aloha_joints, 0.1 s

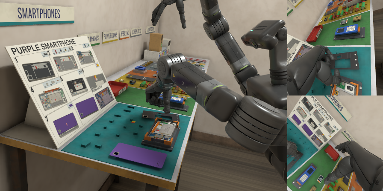R joints 159 23 -85 66 -82 105 -136, 530 -130 341, 0 0 -100, 100 0 0, 96, tips 15 -12 123, 21 106 124, 4 106 125, -13 107 122, -28 104 102. L joints 126 38 -89 96 116 -64 -7, 530 50 43, -11 -4 -99, -38 93 1, 20, tips 17 -22 107, 17 -72 108, 6 -43 74, -10 -40 66, -21 -39 60. Torso joints 96. Base. Camera 601 900 386, 0 -95 -32, -100 -3 9
[2.194, 0.658, -1.557, 1.680, 2.029, -1.119, -0.124, 0.21, 0.017, -0.022, 0.107, 0.017, -0.072, 0.108, 0.006, -0.043, 0.074, -0.010, -0.040, 0.066, -0.021, -0.039, 0.060, 2.783, 0.408, -1.491, 1.152, -1.431, 1.825, -2.371, 1.00, 0.015, -0.012, 0.123, 0.021, 0.106, 0.124, 0.004, 0.106, 0.125, -0.013, 0.107, 0.122, -0.028, 0.104, 0.102, 0.096, 0.000, 0.000, 0.000]

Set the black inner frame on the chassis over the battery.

[2.134, 0.517, -1.511, 1.498, 2.167, -1.231, -0.431, 0.21, 0.016, -0.022, 0.107, 0.016, -0.072, 0.108, 0.006, -0.043, 0.074, -0.010, -0.041, 0.066, -0.021, -0.039, 0.059, 2.792, 0.404, -1.488, 1.141, -1.430, 1.832, -2.375, 1.00, 0.015, -0.012, 0.123, 0.021, 0.106, 0.124, 0.004, 0.106, 0.125, -0.013, 0.107, 0.122, -0.028, 0.104, 0.102, 0.094, 0.000, 0.000, 0.000]
